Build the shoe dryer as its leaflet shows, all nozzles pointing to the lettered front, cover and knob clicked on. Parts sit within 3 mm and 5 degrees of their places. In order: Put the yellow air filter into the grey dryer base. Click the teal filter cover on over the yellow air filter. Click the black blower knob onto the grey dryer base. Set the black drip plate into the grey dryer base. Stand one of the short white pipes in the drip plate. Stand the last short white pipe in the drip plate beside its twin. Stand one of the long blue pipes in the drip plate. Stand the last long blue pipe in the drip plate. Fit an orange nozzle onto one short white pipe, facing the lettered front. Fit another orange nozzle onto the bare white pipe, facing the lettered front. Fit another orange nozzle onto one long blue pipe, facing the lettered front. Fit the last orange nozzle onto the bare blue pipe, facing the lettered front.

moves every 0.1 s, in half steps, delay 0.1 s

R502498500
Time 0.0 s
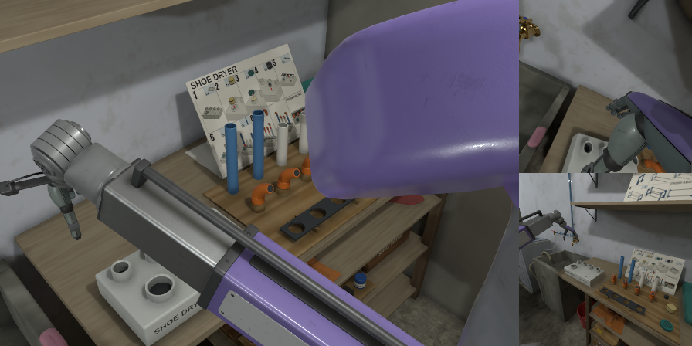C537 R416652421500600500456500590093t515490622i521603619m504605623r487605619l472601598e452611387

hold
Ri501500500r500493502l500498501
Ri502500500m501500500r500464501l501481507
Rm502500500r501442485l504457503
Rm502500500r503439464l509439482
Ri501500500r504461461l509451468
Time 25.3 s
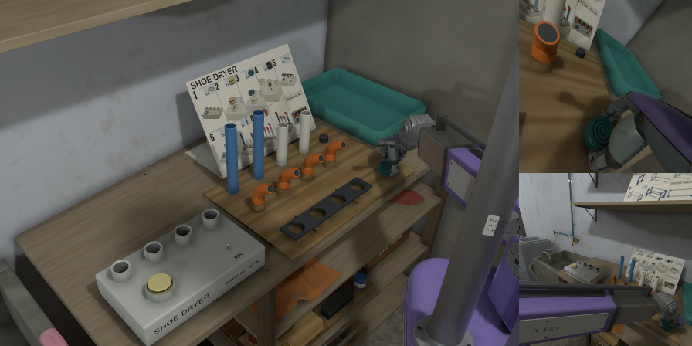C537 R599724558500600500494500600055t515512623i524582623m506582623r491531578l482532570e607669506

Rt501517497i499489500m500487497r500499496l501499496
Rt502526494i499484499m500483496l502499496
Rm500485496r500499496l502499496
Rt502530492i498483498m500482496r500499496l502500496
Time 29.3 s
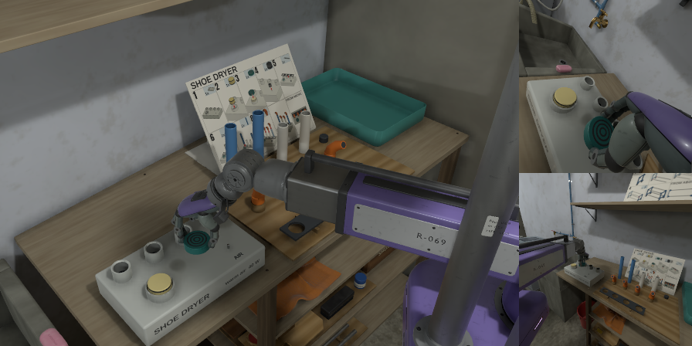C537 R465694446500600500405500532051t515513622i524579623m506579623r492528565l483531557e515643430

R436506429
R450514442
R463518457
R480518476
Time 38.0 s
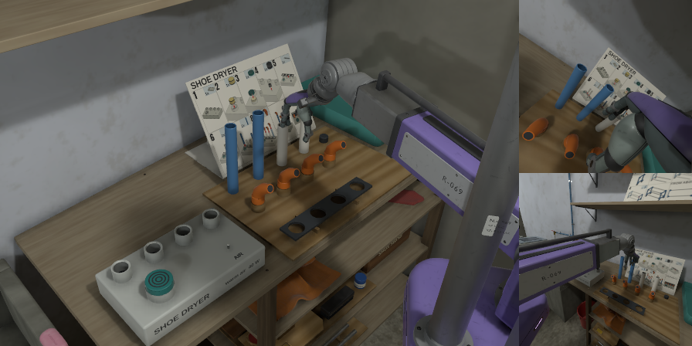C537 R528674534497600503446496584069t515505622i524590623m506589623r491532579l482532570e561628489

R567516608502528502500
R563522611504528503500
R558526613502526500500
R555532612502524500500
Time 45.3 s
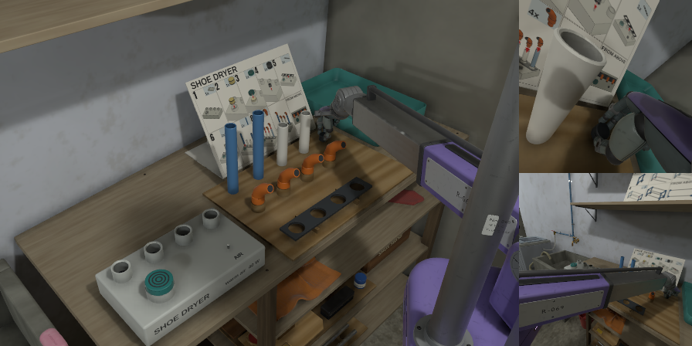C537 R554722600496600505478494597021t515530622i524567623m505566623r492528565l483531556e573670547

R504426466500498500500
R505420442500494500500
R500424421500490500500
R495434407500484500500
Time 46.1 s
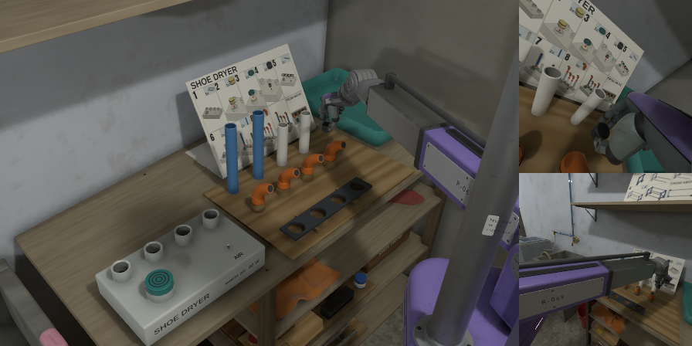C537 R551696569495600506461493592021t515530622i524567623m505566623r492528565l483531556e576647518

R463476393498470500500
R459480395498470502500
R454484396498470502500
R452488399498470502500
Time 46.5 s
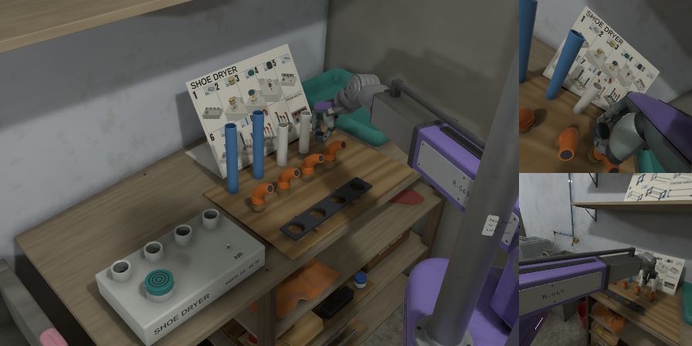C537 R544693550495600504445494583021t515530622i524567623m505566623r492528565l483531556e574644506

R448492399500468500500
R445494400500468500500
R441494402498468502500t502527489r500501498
R439496403498468502500
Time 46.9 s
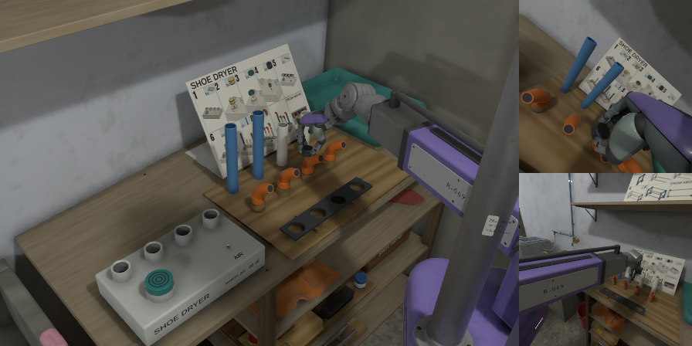C537 R532691530494600503428494569021t515530622i524567623m505566623r492528565l483531556e570642491

R438498405498468502500
R438502407500470500500
R436504407500472500500
R434504406498472502500
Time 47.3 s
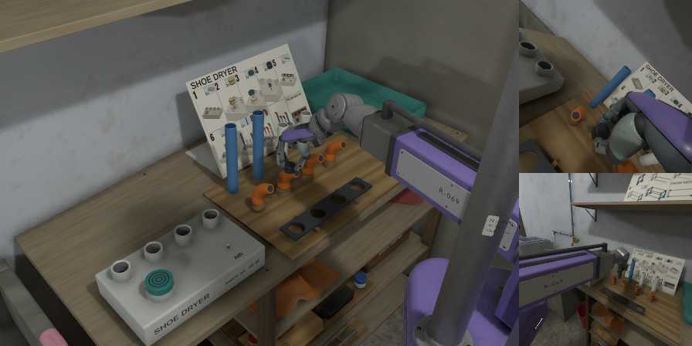C537 R520691511494600502415494552022t515530622i523566623m505566622r492529564l483531556e563642479

R434506408498474502500
R432508408498476502500
R433510410498480502500
R433510410500482502500
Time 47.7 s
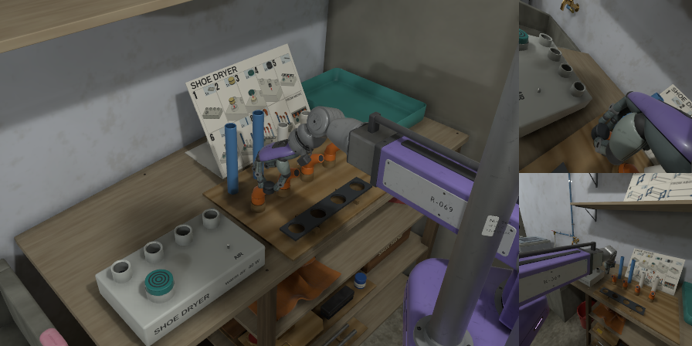C537 R506693492494600500407494537022t514530622i523566623m505566622r492529564l483531556e554643467

R433514410500488500500
R433516410
R439518413
R449520423
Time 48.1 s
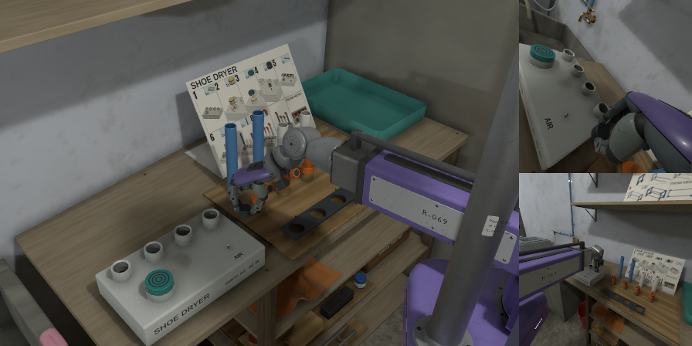C537 R490696472494600500405494530022t514530622i523566623m505566622r492529564l483531556e540646451

R459524435500498502500
R471528450
R485526469
R494522487
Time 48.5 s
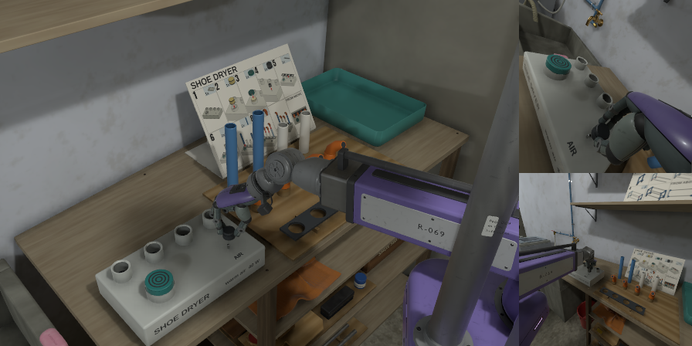C537 R483702461494600500405494530022t514530622i523566623m505566622r492529564l483531556e535651442

R499514496
hold
hold
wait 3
R504500503
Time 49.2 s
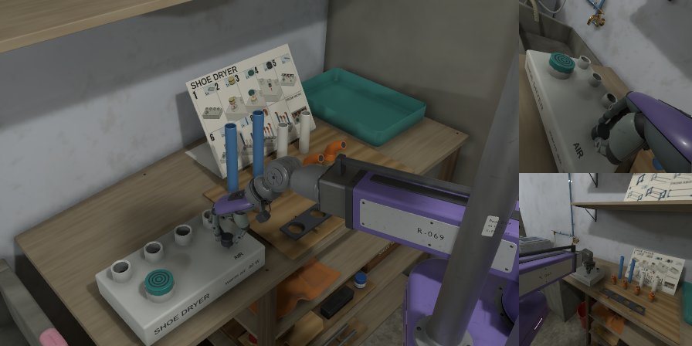C537 R483704460493600499405494529022t514530622i523566623m505566622r492529564l483531556e535653442

hold
hold
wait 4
R502500500498500500500
R504502499
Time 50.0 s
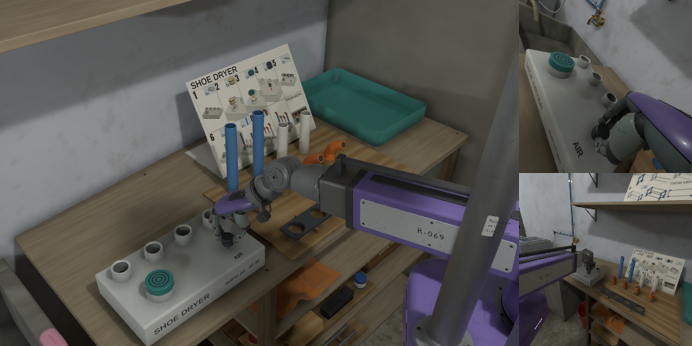C537 R483704461493600499405494529022t514530622i523566623m505566622r492529564l483531556e535653442

R504506499498500500500
R502510498498500500500
R502510500
R502508500
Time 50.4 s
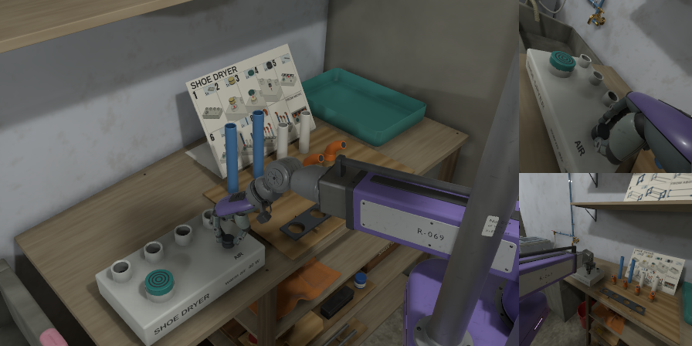C537 R483706461494600498405495530022t514530622i523566623m505566622r492529564l483531556e535654443

R502506500
R502506500
R502506500
R502506500
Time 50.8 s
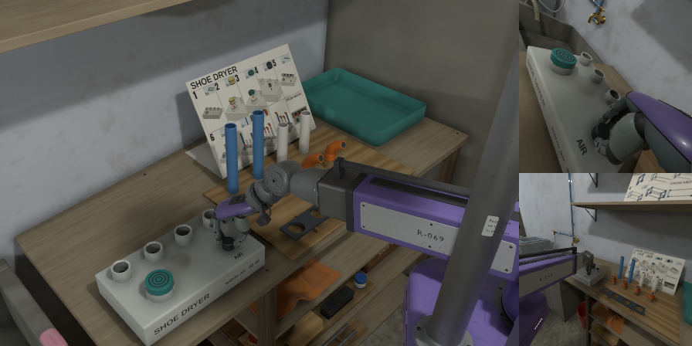C537 R483708461494600498405495530022t514530622i523566623m505566622r492529564l483531556e535656443

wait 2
R502500500t502517494i499490498m500491497r500500499
R502498500t500503500i500498500m500498500r500500499
Rt500499500i500501500m500501500r499500500l499500500
Rr499500500l500500499
Rt500500499i500501499m500501499r500500499l501500500
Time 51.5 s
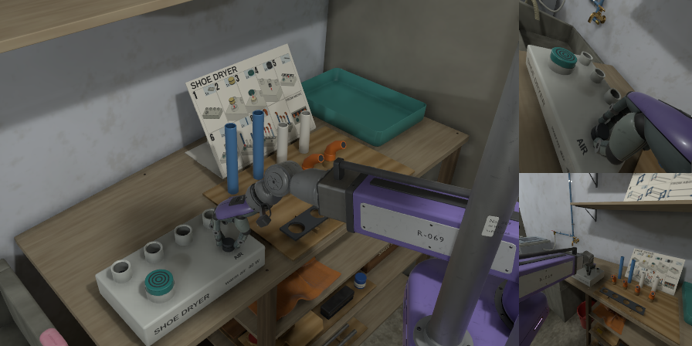C537 R483708461494600498405495530025t515528622i524568623m505567623r492529564l482531556e535656443

Rt500500499i500501500m500501500r501500500l501500500
Rt500497500i500504500m500504500
R500496500t500491500i500508500m500508500r500501504l500500506
R500490498500500498500m501508500r499501506l500499507
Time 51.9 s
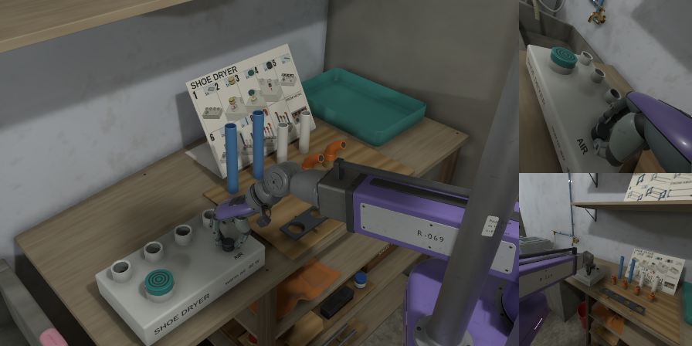C537 R483708461494600498405495530028t514527622i524569623m505569623r492529564l483531556e535656443

R502484498501500496500i500504500m501505500l500500507
R502480500503500496500t500498500m501501500r500500506l500501509
R502478500503500496500r500500506
R513482496501500496500
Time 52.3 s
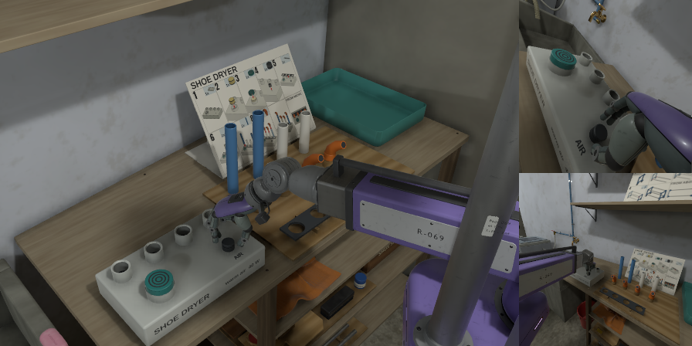C537 R483706461496600498405496530043t514519622i524576623m506576623r492530572l482531564e534653443

R525486495501500496500r499501503
R534494494501500496500l500501502
R532502494501500496500r500501501l500501502
R519506495r500501501l500501502
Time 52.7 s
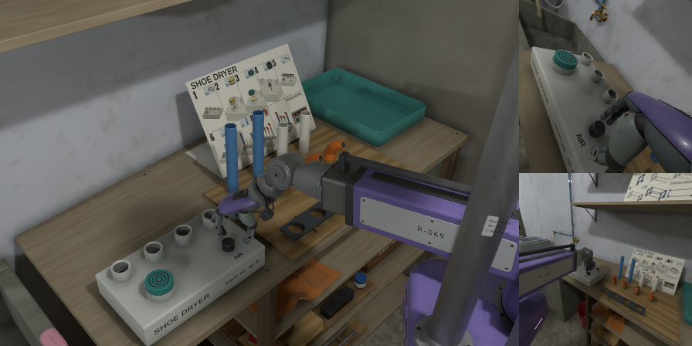C537 R488704460499600499404499530043t514519622i524576623m506576623r491531577l482532569e538651441

R509508498
R502510500
R502514500
R502516498
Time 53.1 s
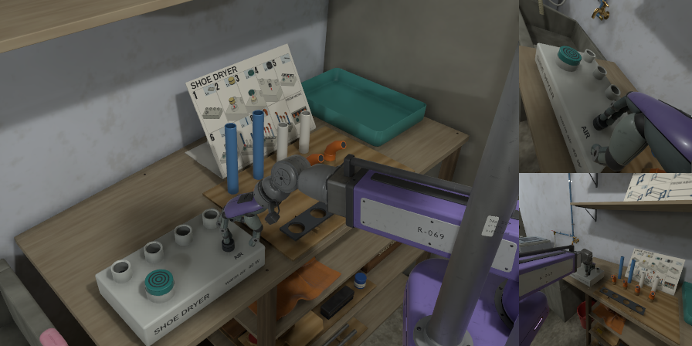C537 R490705459500600499404500530042t514519622i524576623m506576622r491532578l482532570e538652440

R504522499500500498500m500501501
R504526501
R504530501
Rm500502502
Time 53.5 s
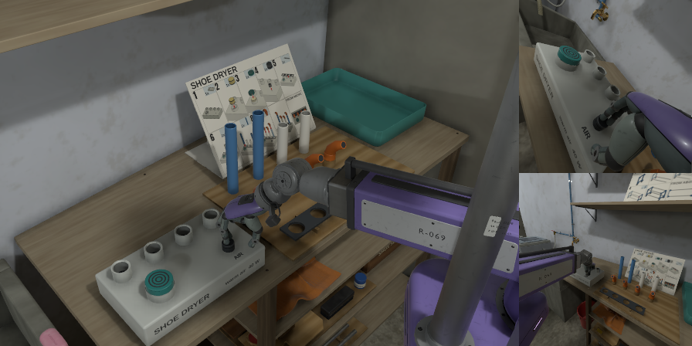C537 R490706459497600501405497530042t514519622i524576623m507575622r491532578l482532570e539653440

hold
hold
R502516500t501496500i499505500m499508503
R502502500t501493500i499510500m499513503
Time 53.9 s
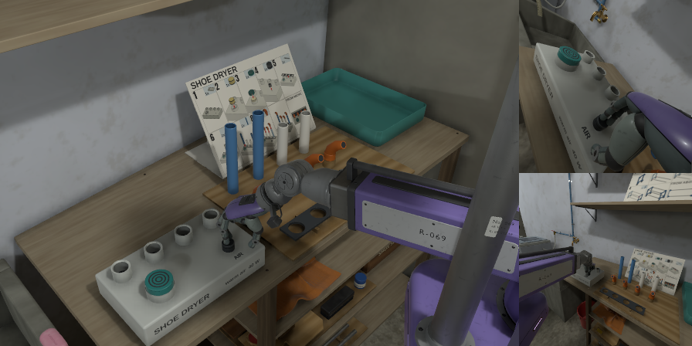C537 R490706459496600501405496530042t514519622i524576623m507575622r491532578l482532570e539654440

R504474503498502491500t500490500i499515499m499518502
R508444510497504493500t500489500i500513499m499524501
R524428527498508498500t500489500i501509499m500514499
R540432546500510500500t500492500m501503499
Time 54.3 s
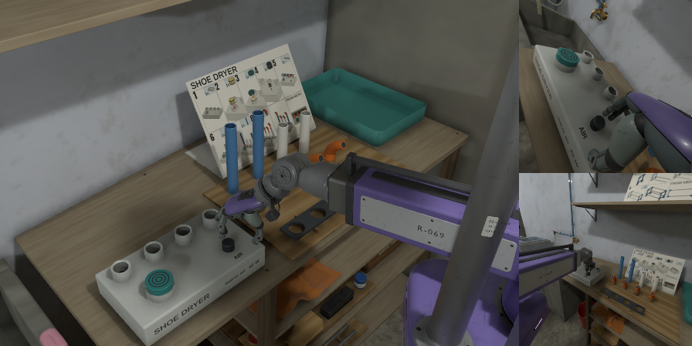C537 R490701460500600500405500531067t515509622i523590622m506592624r491532578l482532570e539649440

R559452568500514500500m501497499
R568474582500518498500
R575494587500522498500m500498500
R580510586500522500500
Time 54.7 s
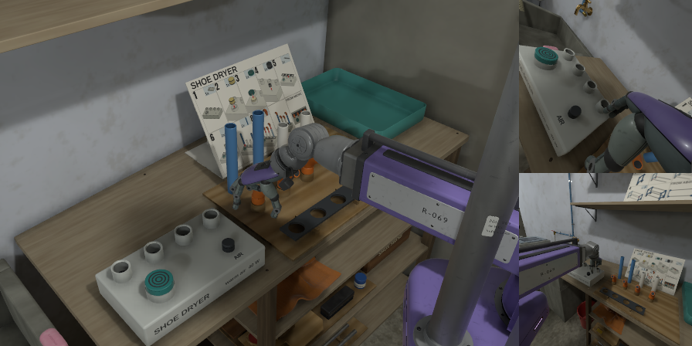C537 R501691473500600500408500540078t515501622i524594622m506595623r491532578l482532570e547640448

R584524583500524500500
R585534577500524500500
R585540571502524498500
R587544569502524498500
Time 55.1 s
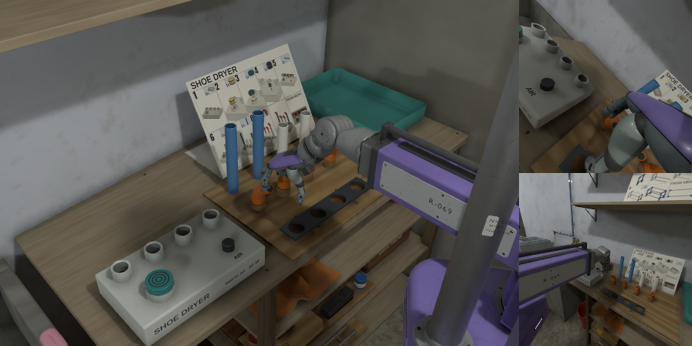C537 R517695489499600499416500554078t515501622i524594622m506594623r491532578l482532570e559643458

R588546565502522498500
R589550559500520498500
R584550552500518498500
R573548544502514500500
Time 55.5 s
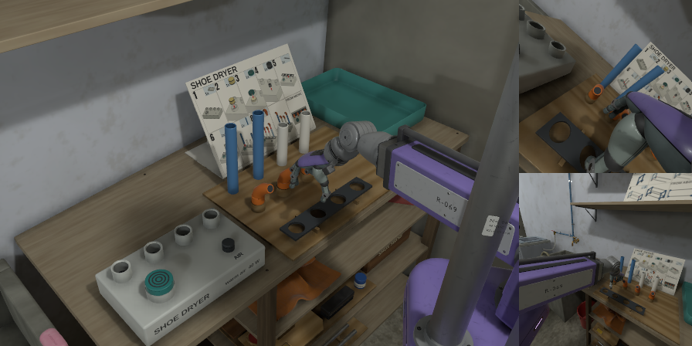C537 R535704503500600499426500567078t515501622i524594622m506594623r491532578l482532570e571651466

R557546533502510500500
R541540522500506498500
R522532512500504498500
R511522504
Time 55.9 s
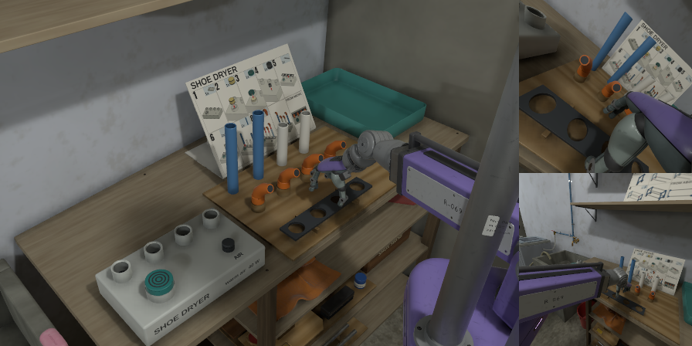C537 R547714510499600499431500572078t515501622i524594622m506594623r491532578l482532570e580659471

R502510498
R500502498
hold
hold
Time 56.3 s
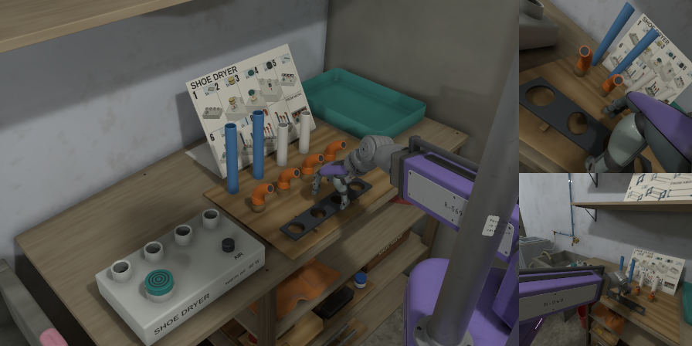C537 R548717511500600500432500573078t515501622i524594622m506594623r491532578l482532570e580661471

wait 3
R502510500t500503500i500490501m500497500
R502520500t500505500i500488501m500495500
R502526498m500495500
R502524498t500504500i500493500m500495500
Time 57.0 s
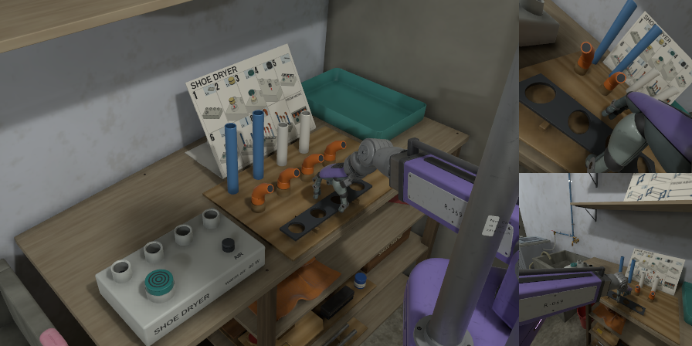C537 R548720511500600500432500573068t515504622i524584623m506591623r491532578l482532570e580663471

R502516498t500503500i500493500m500495500
Rt500503500i500499500m500495500
Rt500503500m500495500
Rt500499500m500495500
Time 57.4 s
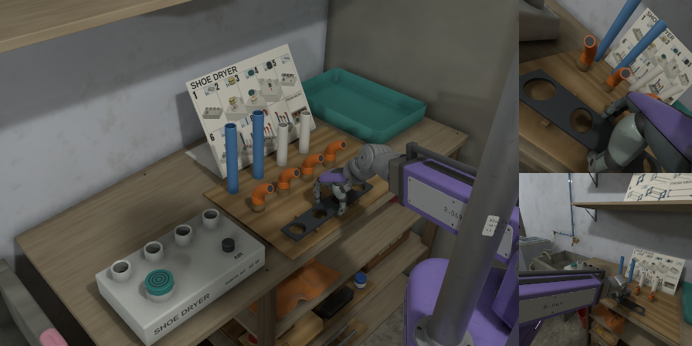C537 R548723511500600500432500573059t515508622i524580623m506585623r491532578l482532570e580666471

R500498500m500495500
Rm500495500
Rm500495500
R502498498m500495500
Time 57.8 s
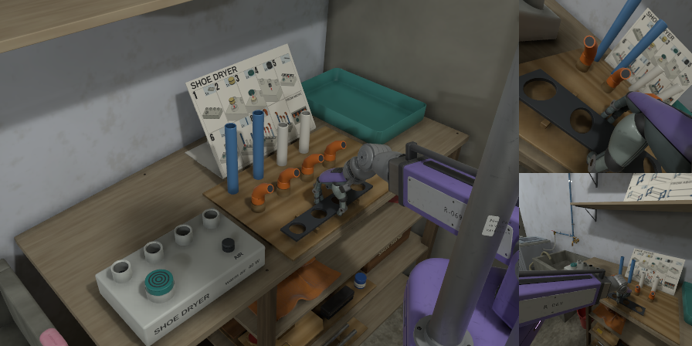C537 R548723511500600500432500573058t515507622i524581623m506578623r491532578l482532570e580666472

Rt500502500i500498500m500499500
Rt500510499i499495500m500497499r500499498l501500499
Rt500517498i499491500m500494498r500499496l501499496
Rt501519497i499491499m500490497l502499496
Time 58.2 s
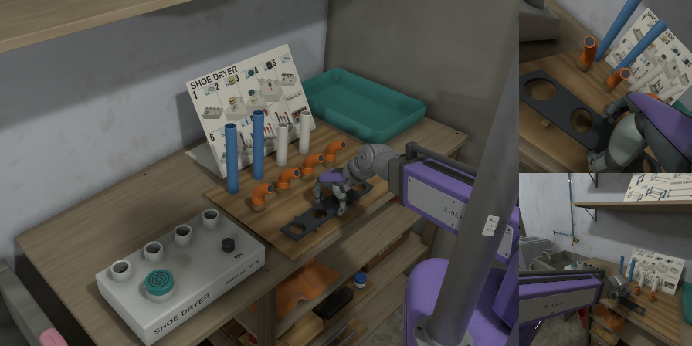C537 R548723511500600500431500573054t516509622i524579623m506579623r491531578l482532570e580666471

R502496498t500516498i499490499m500488497r500499496l502499496
R502486498t500517497i499487499m500485497r500499496l502500496
R498472498r500499496l501499496
R489452494t500518497i499488499r500499496l501499496
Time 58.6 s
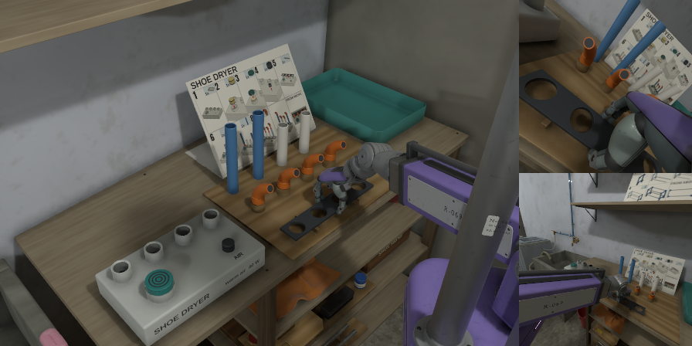C537 R548721511500600500431500573053t516510623i524578623m507578623r492530573l484531564e580665471

R474434485i499489499m499487497r500499496l500499496
R451428469
R429434456498498498500t500519496r500499496l500500498
R414446447496498497500r500499496l500501498
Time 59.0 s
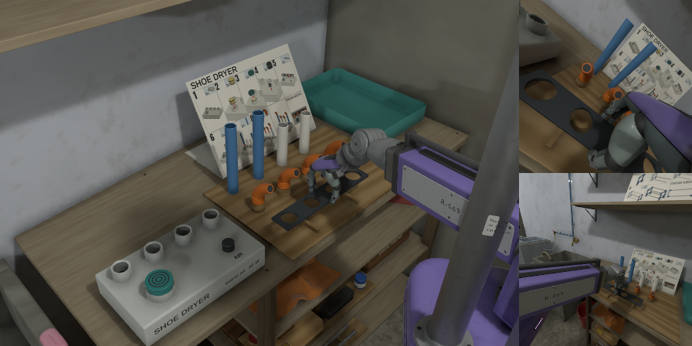C537 R540709507500600500431500573053t515510623i524578623m506578623r492529569l483530559e576656468

R407454444496500497500
R403462443496500497500r500500496
R403468443494500497500
R401472443494500497500
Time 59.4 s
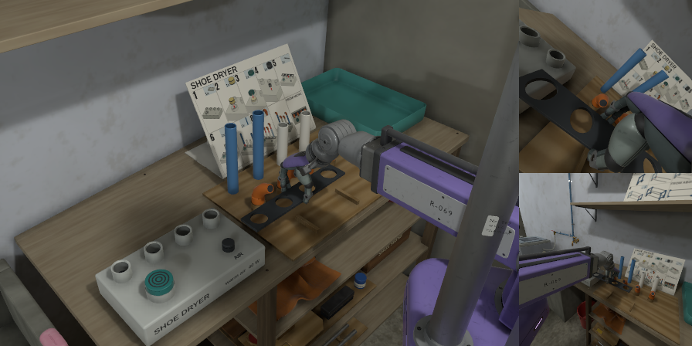C537 R521700496504600497431504573053t515510623i524578623m506578623r492528566l483531557e559647461

R401476443494500497500
R400478445494500497500
R398480445494500497500
R398482445494500499500
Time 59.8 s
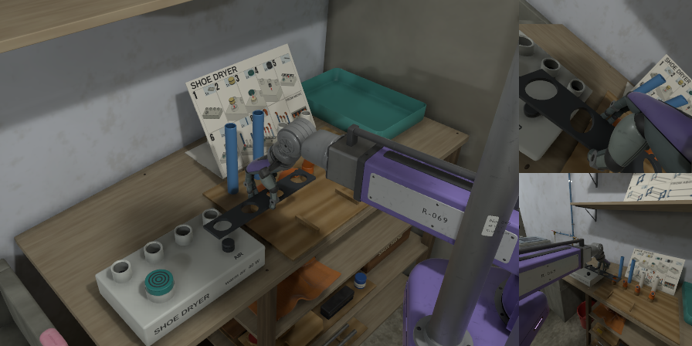C537 R497695482507600493432510573053t515510623i524578623m506578623r492528565l483531557e535642452

R396484446496500499500
R396488448496500497500
R395492450496500497500
R395496452
